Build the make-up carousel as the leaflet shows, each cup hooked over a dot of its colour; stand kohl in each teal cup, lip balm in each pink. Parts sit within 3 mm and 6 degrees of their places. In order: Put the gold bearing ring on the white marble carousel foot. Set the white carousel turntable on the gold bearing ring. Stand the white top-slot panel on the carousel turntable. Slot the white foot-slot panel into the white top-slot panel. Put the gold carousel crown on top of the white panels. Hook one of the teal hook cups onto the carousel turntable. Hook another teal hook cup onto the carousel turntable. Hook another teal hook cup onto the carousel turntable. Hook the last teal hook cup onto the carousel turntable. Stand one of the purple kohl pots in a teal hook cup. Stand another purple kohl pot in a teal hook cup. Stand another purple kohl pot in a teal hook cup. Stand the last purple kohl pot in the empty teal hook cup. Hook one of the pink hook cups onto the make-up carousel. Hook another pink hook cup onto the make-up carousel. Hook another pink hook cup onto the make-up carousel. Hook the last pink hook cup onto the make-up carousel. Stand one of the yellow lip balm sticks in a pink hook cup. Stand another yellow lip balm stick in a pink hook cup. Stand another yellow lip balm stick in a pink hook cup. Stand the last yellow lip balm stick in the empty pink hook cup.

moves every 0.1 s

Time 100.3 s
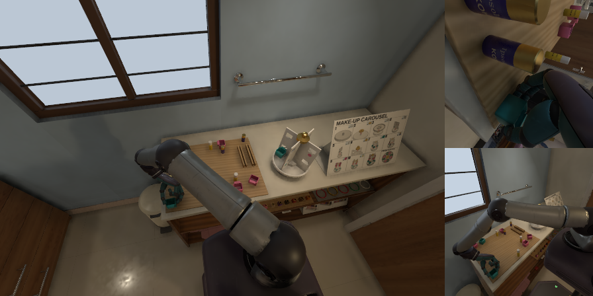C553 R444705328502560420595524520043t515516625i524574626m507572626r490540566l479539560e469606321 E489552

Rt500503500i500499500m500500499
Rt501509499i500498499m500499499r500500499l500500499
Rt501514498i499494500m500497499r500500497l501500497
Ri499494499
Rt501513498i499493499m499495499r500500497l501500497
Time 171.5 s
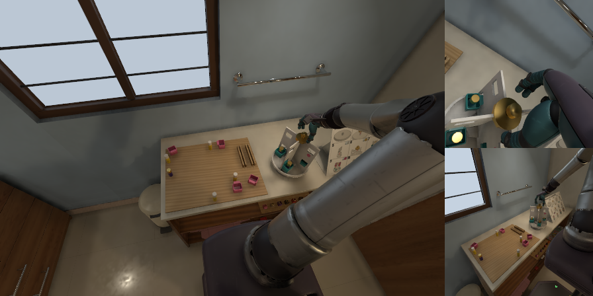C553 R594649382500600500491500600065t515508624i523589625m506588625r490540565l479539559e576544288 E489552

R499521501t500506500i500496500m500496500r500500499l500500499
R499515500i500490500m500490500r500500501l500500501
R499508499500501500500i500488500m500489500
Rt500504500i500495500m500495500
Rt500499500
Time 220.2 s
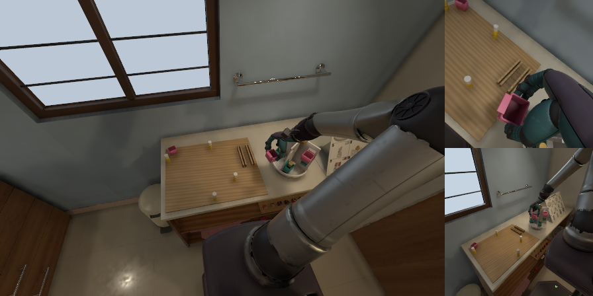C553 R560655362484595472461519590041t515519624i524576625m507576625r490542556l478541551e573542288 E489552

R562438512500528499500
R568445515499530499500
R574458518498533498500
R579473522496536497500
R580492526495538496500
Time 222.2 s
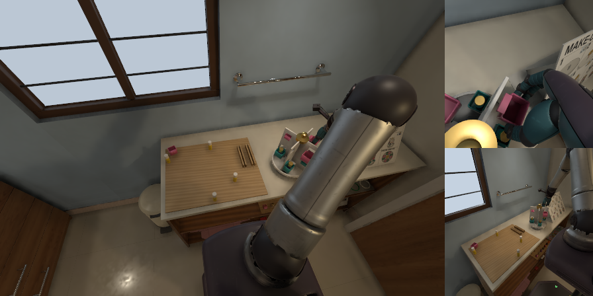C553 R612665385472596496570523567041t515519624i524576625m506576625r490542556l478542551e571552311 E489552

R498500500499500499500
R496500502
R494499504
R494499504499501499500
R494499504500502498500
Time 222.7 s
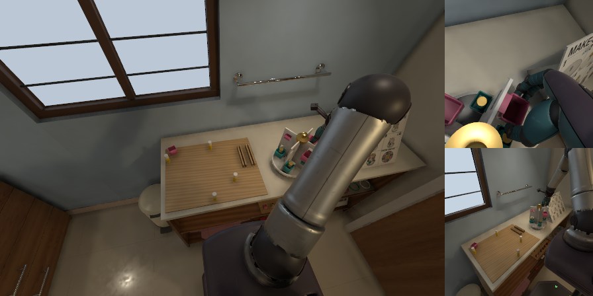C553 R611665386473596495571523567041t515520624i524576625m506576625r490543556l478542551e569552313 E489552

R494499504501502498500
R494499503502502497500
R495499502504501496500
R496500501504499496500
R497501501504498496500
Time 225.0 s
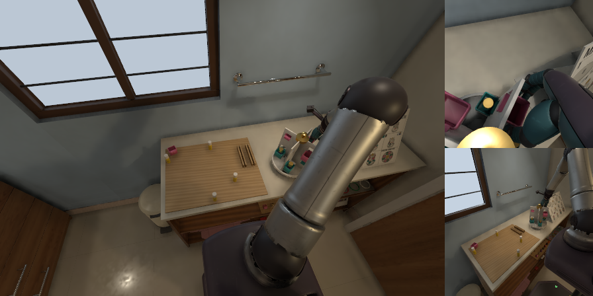C553 R609670389472596495568523570046t515517624i524578625m506578625r490543556l478542551e571555314 E489552

Rt500495500i500503500m500503500r500499504l500499503
Rr500498507l501498506
R501495498l500499503
R503488495r500500504
R507475493499500500500r500500502l500500502
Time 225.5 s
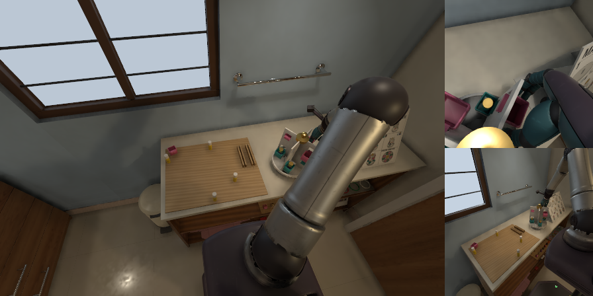C553 R609669389472596495568523570055t515512624i524582625m506582625r490540563l478540556e571554314 E489552

R509461490497498499500r500500502
R503447489496493498500t500499500i500502500m500501500r500500502
R490435489495484496500l501500502
R467435492496473495500i500501500r500500501
R444445496498464494500t500499500
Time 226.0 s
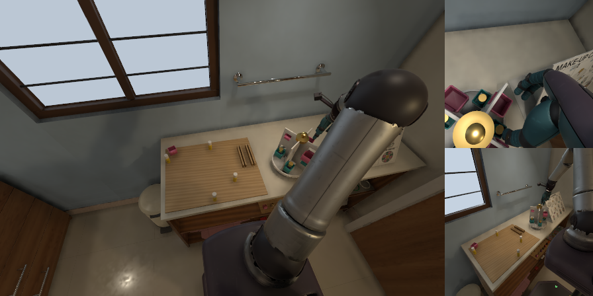C553 R608649385477597488559524577057t515511624i524584625m506583625r490541566l479539559e566546305 E489552

R425462499500458494500
R414477503502455494500
R409489505504455495500
R407498506505456496500
R408503506505457497500
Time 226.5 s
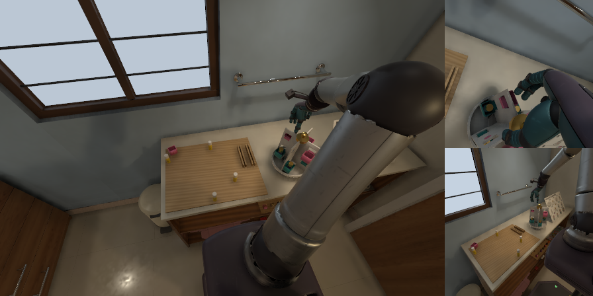C553 R577639386495598481507519598058t515510624i524583625m506583625r490540566l479539559e559538295 E489552

R408507507506457498500
R409510507505457499500
R409513507505457500500e512511517
R410515507505457500500
R411517507505456500500
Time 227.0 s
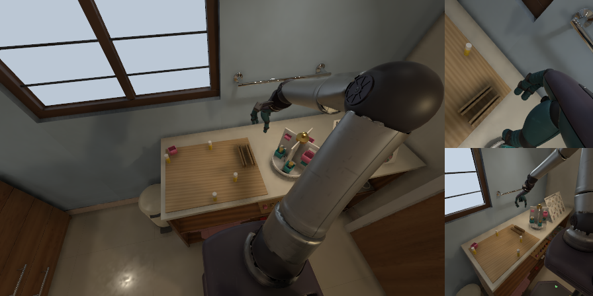C553 R544642389506599488455514588058t515510624i524583625m506583625r490540566l479539559e561541299 E489552

R412520507505456500500
R413524508505455499500
R414528508504455499500
R415532508504455499500
R417535508505456499500
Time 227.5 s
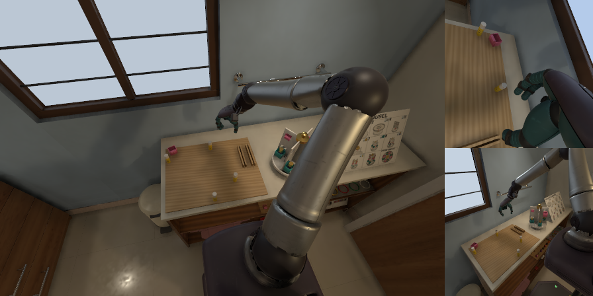C553 R506653394512599501409511541058t515510624i524583625m506583625r490540566l479539559e561553318 E489552

R419538508505457499500
R420540508506460500500
R421541508506463501500
R422543508506466503500
R424544508506469504500
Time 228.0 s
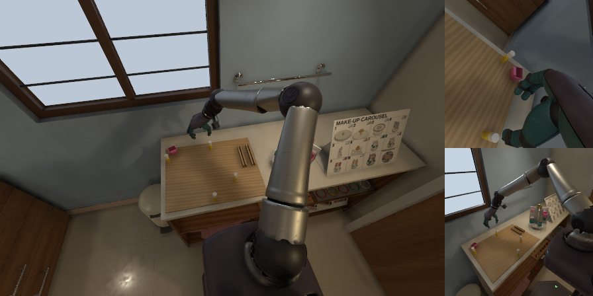C553 R474669398508599514401510487058t515510624i524583625m506583625r490540566l479539559e550574340 E489552

R425545509505473506500
R426545509505476507500
R430544509504480507500
R436541508504483507500
R448535506503487507500
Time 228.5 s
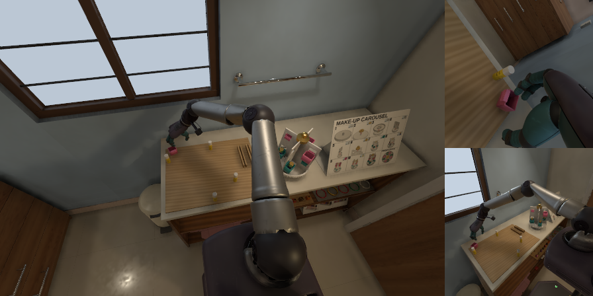C553 R444687402494598520410504456058t515510624i524583625m506583625r490540566l479539559e529601350 E489552

R460527505502491506500
R475518503502494504500
R487509501
hold
hold
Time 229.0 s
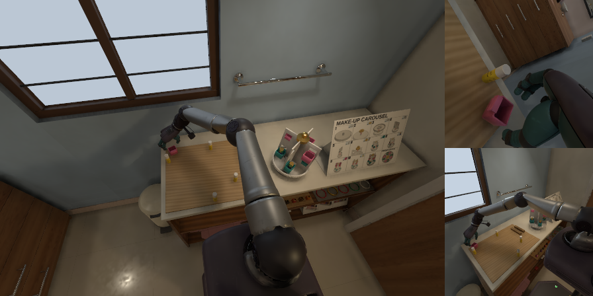C553 R433695404487597521415500448058t515510624i524583625m506583625r490540566l479539559e519613350 E489552

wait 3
R501498499
R502497500
hold
hold
R501499499
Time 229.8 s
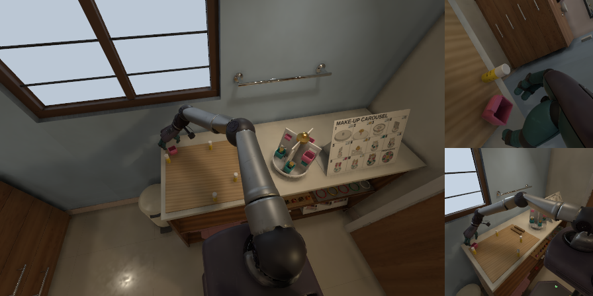C553 R433694404487597522415500448058t515510624i524583625m506583625r490540566l479539559e519613350 E489552

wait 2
R500509497500500501500t500503500i500499500m500499500
R500518495t500507500i500496500m500496500r500500498l500500498
R500526495t500502500i500499500m500499500r500499500l500499500
R500527496t500506500i500496500m500496500r500500498l500500499
R501520497t500509500i500490500m500490500r500500501l500500501
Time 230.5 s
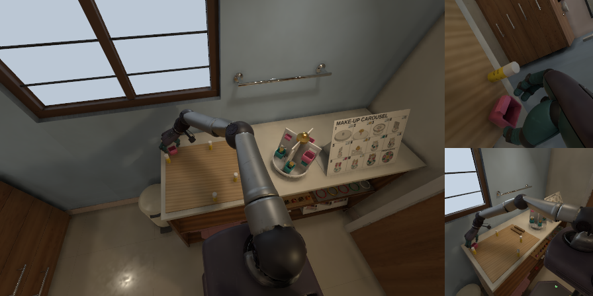C553 R432701403486597522415500448051t515515624i524581625m506581625r490540565l479539559e518617350 E489552

Rt500502500i500498500m500498500
R501503499t500506499i500496500m500496499r500500499l500500499
Rt501508499m500497499r500500497l501500497
Ri499496500
Rt500508499i499495499m500495499r500500497l501501497
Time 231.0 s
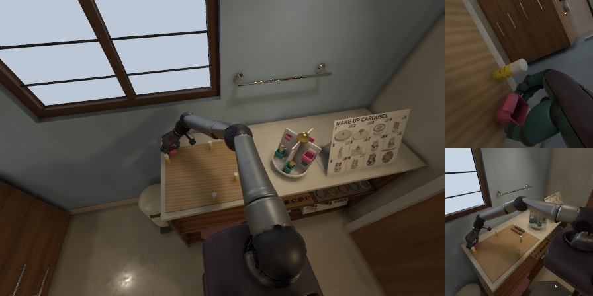C553 R432704403486597522415500448041t515520624i524576626m506576625r490540564l479539557e517619350 E489552

Rr500500497
Rt500508499m500495499l500501498
Rr500500497l500500498
hold
R503495499500502500500r500501497l500501498
R506489499499505501500
R510482498498510501500
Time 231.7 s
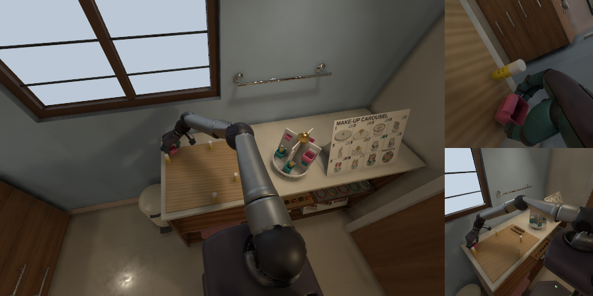C553 R433703403487597522413499450040t515520624i523575625m506575625r490541558l478541552e519618350 E489552

R515478495498516501500r500501499l500501499
R520477492499523500500
R523479488501529499500
R526484483502534499500r500501499
R528490477502538499500
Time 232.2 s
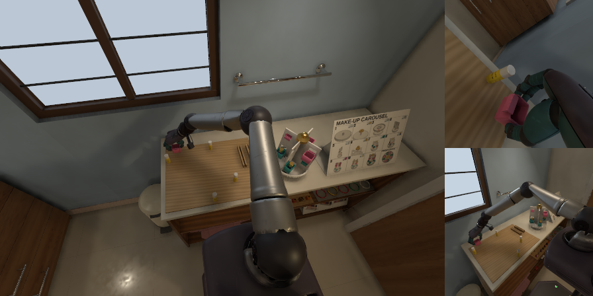C553 R441695399496597525401500484040t515520624i523575625m506575625r490542556l478542551e530600350 E489552

R528499472501538500500
R527508469500536500500
R522516470500531501500
R517521475500525500500
R512522482501517500500
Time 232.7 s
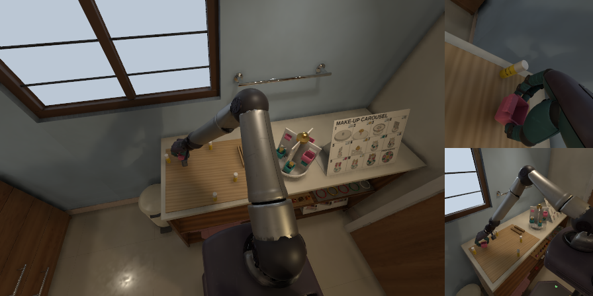C553 R450700388507597524404499528040t515520625i523575625m506575625r490542556l478542551e522580343 E489552

R507519490
R504514495t500505500i500498500m500498500
Rt499500500i500499500m500499500
R501503499t500498500i500502500m500502500
Rt500496500i500504500m500504500
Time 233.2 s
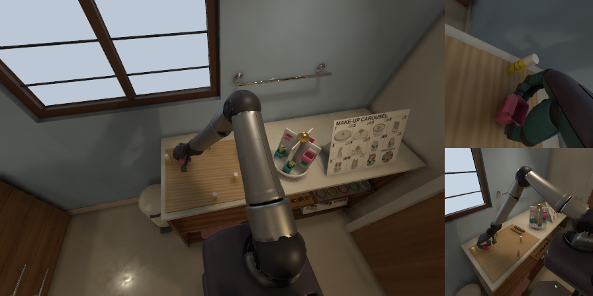C553 R451704387508597525406499533042t514518625i523576625m506576625r490542556l478542551e517580342 E489552

Rt501494500i500506500m500506500r500499502l500499501
Ri500504500m500504500r500497503l501498505
Rr500499506l500499503
Rt500499500r500499504l501499505
Rr500500503l500499504
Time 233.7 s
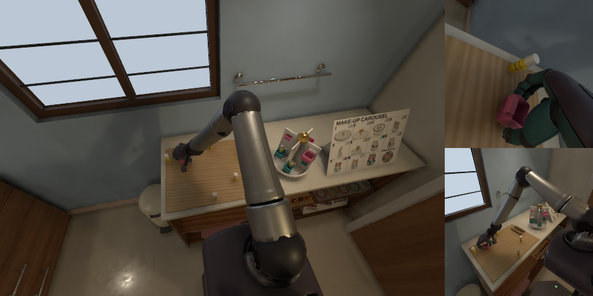C553 R451705387508597525406500533053t515513625i524581625m506581625r490540562l479540556e517581342 E489552

Rr500500502
Rr500500502l500499502
Rr500500502
Rr500500502
hold
R501498499r500500501
R501491499
R501483499499500500500
